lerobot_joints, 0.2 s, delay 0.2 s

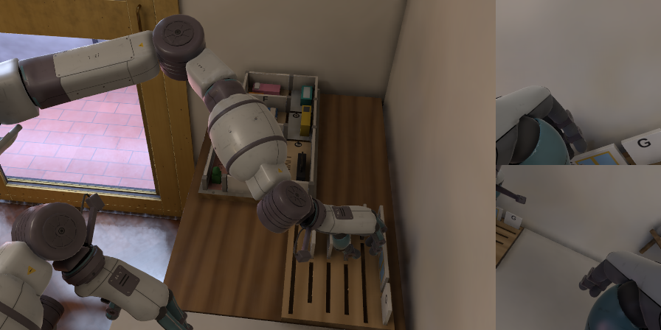R joints 124 43 -76 127 62 -98 81, 651 -74 250, 0 -1 -100, 100 -5 1, 119, tips 21 -14 152, 30 130 154, 6 130 155. L joints 134 40 -118 87 38 -68 98, 968 308 117, 30 20 -93, -81 -47 -36, 17, tips 21 -39 153, 30 -76 155, 5 -77 155. Torso joints 357. Base. Camera 947 -425 1042, -23 68 -70, 95 33 0
{"right_j1.pos": 123.5, "right_j2.pos": 43.3, "right_j3.pos": -75.9, "right_j4.pos": 126.9, "right_j5.pos": 61.9, "right_j6.pos": -97.9, "right_j7.pos": 81.0, "right_grip.pos": 100, "right_thumb_x.pos": 21.3, "right_thumb_y.pos": -13.6, "right_thumb_z.pos": 151.9, "right_index_x.pos": 29.9, "right_index_y.pos": 129.6, "right_index_z.pos": 153.6, "right_middle_x.pos": 5.7, "right_middle_y.pos": 130.3, "right_middle_z.pos": 154.5, "left_j1.pos": 134.0, "left_j2.pos": 39.5, "left_j3.pos": -117.7, "left_j4.pos": 87.2, "left_j5.pos": 37.9, "left_j6.pos": -67.5, "left_j7.pos": 98.4, "left_grip.pos": 14, "left_thumb_x.pos": 21.5, "left_thumb_y.pos": -38.8, "left_thumb_z.pos": 152.7, "left_index_x.pos": 30.0, "left_index_y.pos": -76.2, "left_index_z.pos": 154.7, "left_middle_x.pos": 5.4, "left_middle_y.pos": -76.7, "left_middle_z.pos": 154.7, "t1.pos": 356.5, "forward.pos": 0.0, "left.pos": 0.0, "turn_left.pos": 0.0}

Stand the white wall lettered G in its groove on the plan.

{"right_j1.pos": 123.4, "right_j2.pos": 43.3, "right_j3.pos": -76.0, "right_j4.pos": 126.9, "right_j5.pos": 61.9, "right_j6.pos": -97.8, "right_j7.pos": 81.0, "right_grip.pos": 100, "right_thumb_x.pos": 21.2, "right_thumb_y.pos": -13.5, "right_thumb_z.pos": 151.9, "right_index_x.pos": 30.0, "right_index_y.pos": 129.5, "right_index_z.pos": 153.6, "right_middle_x.pos": 5.7, "right_middle_y.pos": 130.2, "right_middle_z.pos": 154.5, "left_j1.pos": 130.4, "left_j2.pos": 36.6, "left_j3.pos": -116.3, "left_j4.pos": 78.8, "left_j5.pos": 33.6, "left_j6.pos": -49.4, "left_j7.pos": 90.8, "left_grip.pos": 15, "left_thumb_x.pos": 21.6, "left_thumb_y.pos": -38.6, "left_thumb_z.pos": 152.6, "left_index_x.pos": 30.0, "left_index_y.pos": -76.3, "left_index_z.pos": 154.6, "left_middle_x.pos": 5.4, "left_middle_y.pos": -76.8, "left_middle_z.pos": 154.7, "t1.pos": 357.7, "forward.pos": -0.1, "left.pos": 0.1, "turn_left.pos": 0.0}
